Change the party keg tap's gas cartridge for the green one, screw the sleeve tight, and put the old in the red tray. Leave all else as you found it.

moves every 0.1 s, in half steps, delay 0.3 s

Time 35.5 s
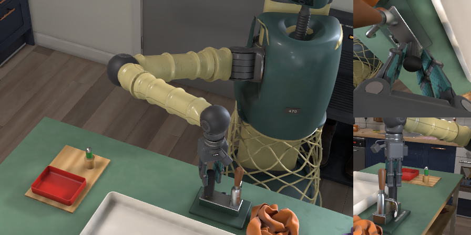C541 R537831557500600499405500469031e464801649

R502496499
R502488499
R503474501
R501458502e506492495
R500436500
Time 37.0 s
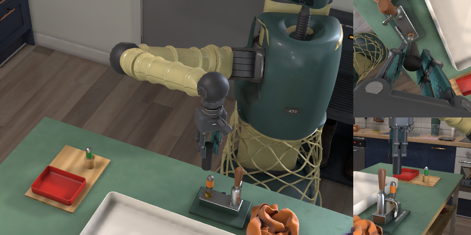C541 R532805563500600499404500471030e465791654

R485604519500516500500
R495604507500512500500
R499590503500508500500
R501570502500506500500
R503546501500504500500
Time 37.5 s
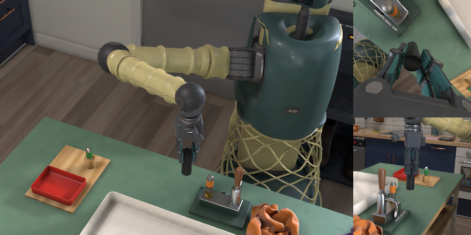C541 R519828574500600499400500493030e454804670

R503528501
R503518501
R500508500
R500508500
hold
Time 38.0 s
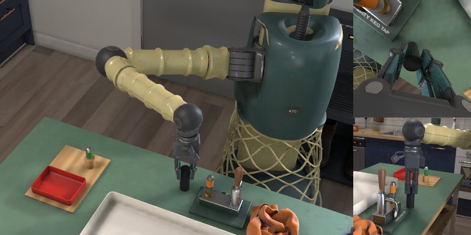C541 R519845575500600500400500498030e451810672

hold
R500508500500500500522
hold
hold
hold
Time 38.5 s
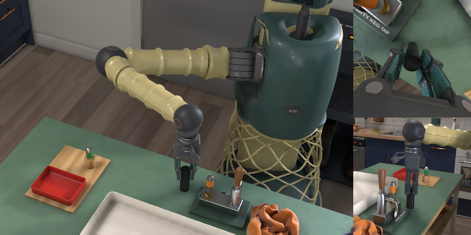C541 R519845575500600499400500498030e451810672

R503484501
R502462499
R510436497494504501500e506482495
R524418495481508507500e505478497
R542426490465512511500
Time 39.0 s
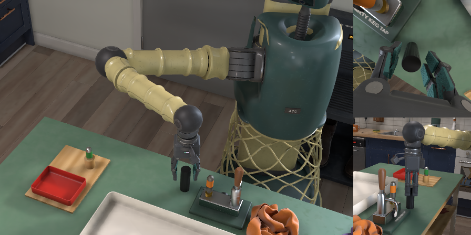C541 R519846575500600499400500498052e451810672

R564450484447518511500
R571474481437520509500
R567488482439518503500
R555500486448514499500
R540508491462508496500
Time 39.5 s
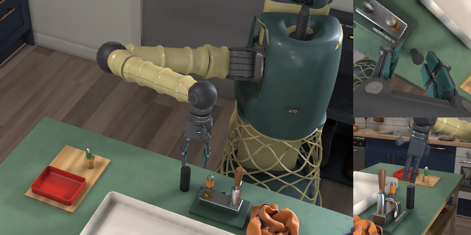C541 R527828572493596474401495509052e453804672

R524510495477504498500
R510506497490502498500
hold
hold
hold
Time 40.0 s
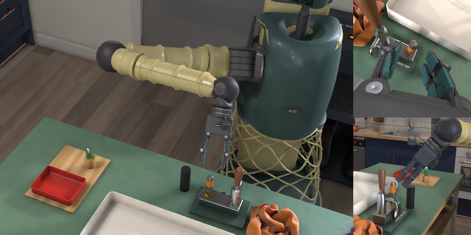C541 R540828569486578439402500522052e452804673

hold
hold
R500502500
hold
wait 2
R497520486500500500496
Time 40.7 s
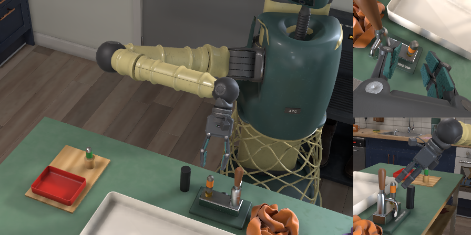C541 R540828568487577438402501522052e452805674

R495540471500500500492
R493550463e501520484
R494546465
R496534473
R497520486
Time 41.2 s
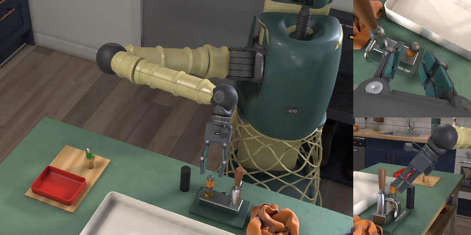C541 R539834564487577438402501522044e452806673

R500508496
hold
hold
R500500500500500500460
R500500500500500500460
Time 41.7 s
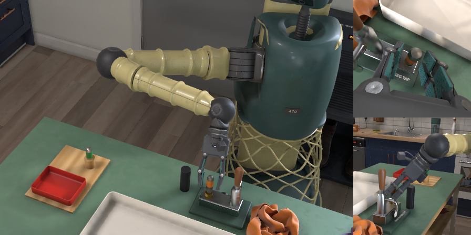C541 R538841559487577438402501522044e452809670

R502500499500500500462
hold
hold
R501498502
hold
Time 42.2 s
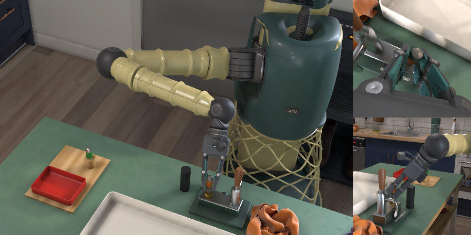C541 R538841559487577438402501522020e452809670

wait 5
R502498499
hold
hold
R501498502
R501496502
R501480502
R500462500
R497438499500502500500
R488424499499510494500
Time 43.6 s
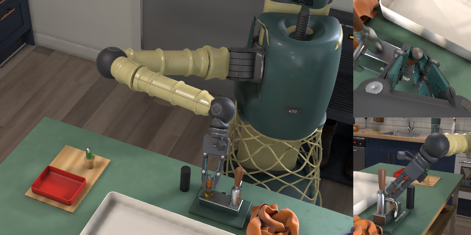C541 R538840559487577438402501522020e452809670

R454436503496536478500
R418462505493562463500e482520536
R399484508491572455500e478536542
R398498506491574455500
R402502506489576456500
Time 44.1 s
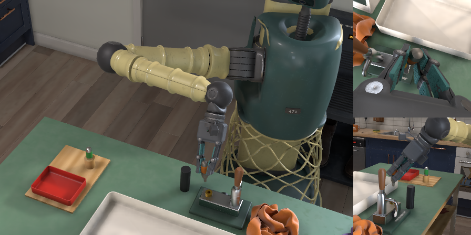C541 R531824560484578439409513540020e453805672

R402502506489578456500
R401502507488576457500
R399502508486576458500
R401500507485578461500
R402500506485578461500
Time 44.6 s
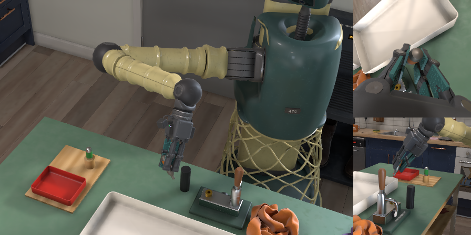C541 R502824561478581445471548583020e447813684

R402500506483578461500
R401500507481578462500
R401500507482578464500
R402500506482578464500
R403500508480578465500
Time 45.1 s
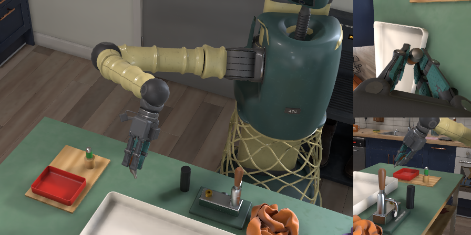C541 R474825564472583452552556565020e445819693

R403502508480580468500
R401502507478580469500
R402502506478580469500
R398510506478580469500
R398522506478578473500
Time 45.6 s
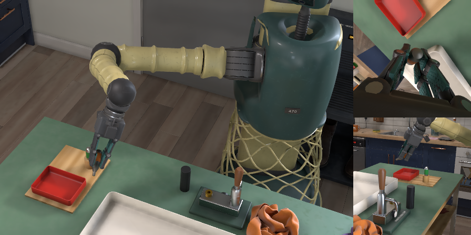C541 R446825566467585459594535498020e444822698

R407542506481564480500
R420558506487546487500
R444552503491528491500
R468536503494516496500
R492514502
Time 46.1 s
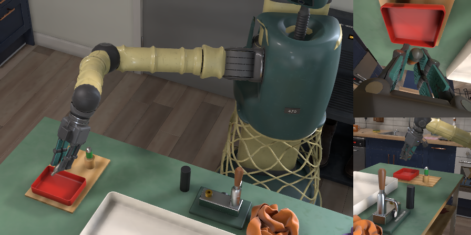C541 R418833568465587466574504433020e443824700

hold
R514490497501500502500
hold
R518496500
R529516504500500500500
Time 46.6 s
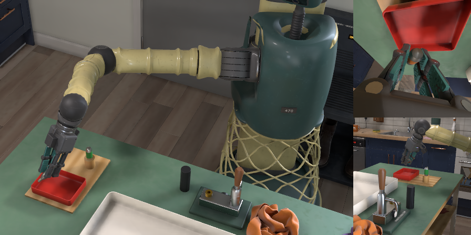C541 R410841569464587467567499426020e443827702

R538540508502500499500
R528558506
R513564503
R504550503
R499532503499498498515
